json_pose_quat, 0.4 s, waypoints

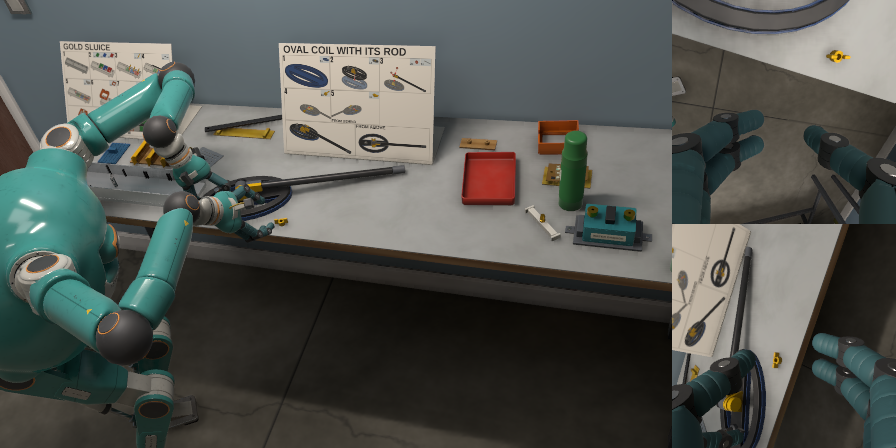R 538 -113 179, 59 44 -67, -5 -81 -58, 45, tips 0 -32 145, 12 31 147, -12 31 146. L 434 17 130, 30 -14 -94, 92 -22 32, 31, tips 0 25 145, 12 -24 146, -12 -24 146. Base. Camera 635 -1314 1234, 4 72 -69, 97 -20 -16
{"right": {"position": [0.538, -0.113, 0.179], "rotation": [0.282, -0.907, 0.118, -0.291], "gripper": 0.045, "thumb": [0.000, -0.032, 0.145], "index": [0.012, 0.031, 0.147], "middle": [-0.012, 0.031, 0.146]}, "left": {"position": [0.434, 0.017, 0.130], "rotation": [0.149, 0.779, 0.605, 0.074], "gripper": 0.031, "thumb": [0.000, 0.025, 0.145], "index": [0.012, -0.024, 0.146], "middle": [-0.012, -0.024, 0.146]}, "base": [0.000, 0.000, 0.000]}

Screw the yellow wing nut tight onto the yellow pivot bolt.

{"right": {"position": [0.538, -0.102, 0.174], "rotation": [0.331, -0.868, -0.098, -0.356], "index": [0.012, 0.031, 0.146]}, "left": {"position": [0.468, 0.023, 0.113], "rotation": [0.144, 0.623, 0.768, 0.047], "gripper": 0.032}}
